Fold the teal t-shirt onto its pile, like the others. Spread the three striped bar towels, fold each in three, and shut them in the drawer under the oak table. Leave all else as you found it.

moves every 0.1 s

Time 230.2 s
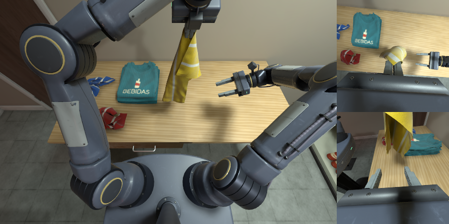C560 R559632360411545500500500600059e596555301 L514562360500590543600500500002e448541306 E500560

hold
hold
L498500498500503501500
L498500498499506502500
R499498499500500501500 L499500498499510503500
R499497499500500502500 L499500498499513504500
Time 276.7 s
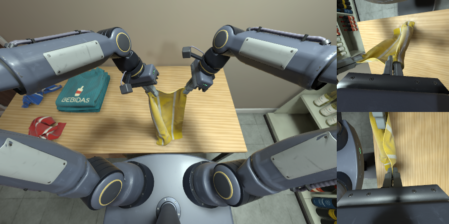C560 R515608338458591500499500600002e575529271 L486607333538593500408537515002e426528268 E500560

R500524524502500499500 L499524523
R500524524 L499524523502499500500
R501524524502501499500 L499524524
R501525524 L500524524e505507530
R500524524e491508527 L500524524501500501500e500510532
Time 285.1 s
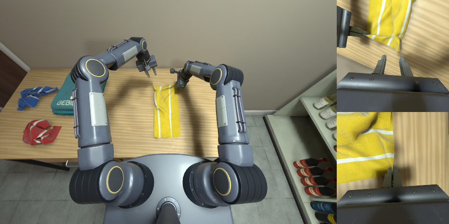C560 R511689412466592520503480598002e551591338 L473659411520597510405522476034e434581334 E500560

R491499486 B512489501
R491499486 B512489501
R491498487 B512490501
R490499488 B512490501
R491499489 B511491501
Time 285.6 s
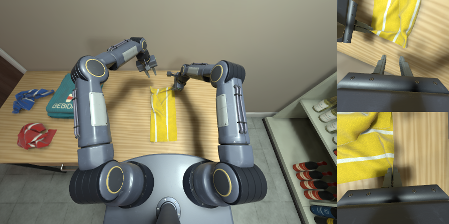C560 R506689406466592520503480598002e550586337 L473659410520597510405522476034e434581334 E500560

R493499490 B509492501
R494499491 B508493501
R495499492 B506494501
R497499494 B505496500
R498500496 B503497500
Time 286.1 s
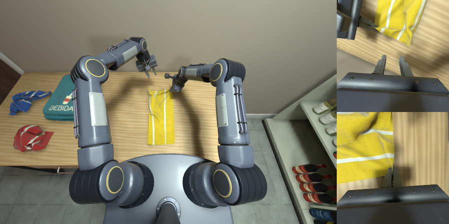C560 R503689402466592520503480598002e549584336 L473659410520597510405522476034e433580334 E500560

R499499498
hold
hold
hold
hold
hold
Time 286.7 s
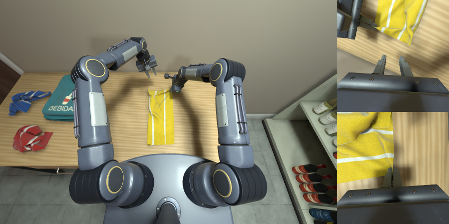C560 R503689402466592520503480598002e549583336 L473659410520597510405522476034e434581334 E500560

L501502496500501501500
L502506494499502502500
L502510492499503504500
L502513490499504505500
L503515488498505506500
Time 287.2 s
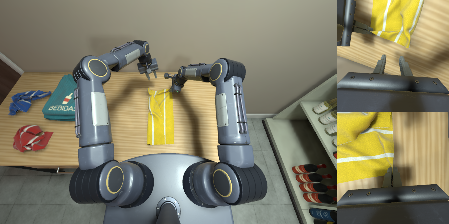C560 R503689402466592520503480598002e549584336 L474664407515599507403516481034e435581334 E500560

L504518488498506507500
L502519489498506507500
L501519490498506507500
L500518492498506507500
L501519493498506507500
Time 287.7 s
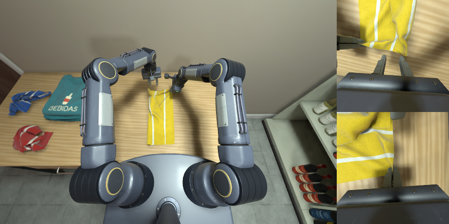C560 R503689402466592520503480598002e549584337 L474674403503600502400503491034e440584336 E500560

L499519494498506507500
L499520496498505507500
L499520498499503504500
L498520498
L496519498
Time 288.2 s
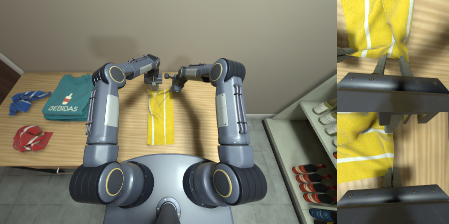C560 R503689402466592520503480598002e549583336 L474685402496600500400496497034e445591338 E500560

L497519499500500500500
L497518499
L497516499
L497513499
L498509499500500500497
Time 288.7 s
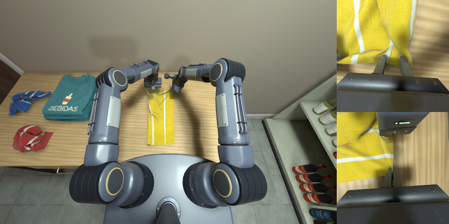C560 R503689402466592520503480598002e549583336 L472693402495600500400495497034e445597339 E500560

hold
L499501499
L499501499500500500508
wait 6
L499501498500500501496
hold
hold
